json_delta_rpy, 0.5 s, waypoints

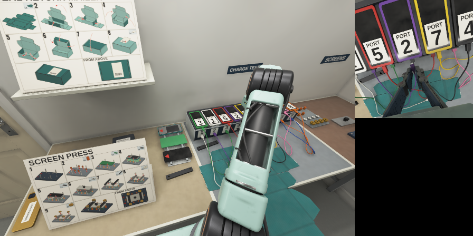R 505 -429 124, 0 0 -100, 0 -100 0, 11. Base. Camera 2 114 699, 73 -19 -65, -25 -97 0

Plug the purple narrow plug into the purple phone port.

{"arm": {"position": {"x": 9.0, "y": -0.2, "z": 0.3}, "rotation": {"roll": 0.4, "pitch": -0.3, "yaw": -0.1}, "grip": 0.00}, "base": {"forward": 0.2, "left": -0.1, "turn_left": 0.0}}
